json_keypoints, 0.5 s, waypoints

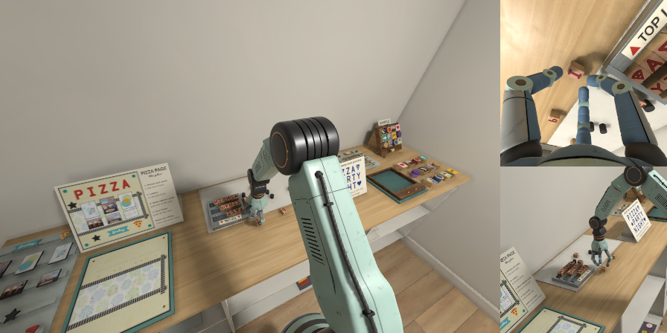R 491 -37 50, 0 1 -100, 100 -2 0, 31, tips 0 -44 147, 12 7 146, -11 7 147. Base. Camera 49 177 736, 73 -30 -62, -38 -93 0
{"arm": {"points": [491.5, -37.5, 169.9, 465.7, -36.1, 50.0, 516.9, -37.2, 49.9], "thumb": [0.0, -43.6, 146.6], "index": [12.3, 7.1, 146.3], "middle": [-11.2, 6.6, 146.5]}, "base": [0.0, 0.0, 0.000]}

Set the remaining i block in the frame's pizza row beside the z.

{"arm": {"points": [490.6, -37.2, 144.9, 464.8, -36.2, 24.9, 516.1, -36.4, 24.9], "thumb": [0.0, -44.2, 146.2], "index": [12.9, 7.4, 146.4], "middle": [-11.3, 6.6, 146.5]}}
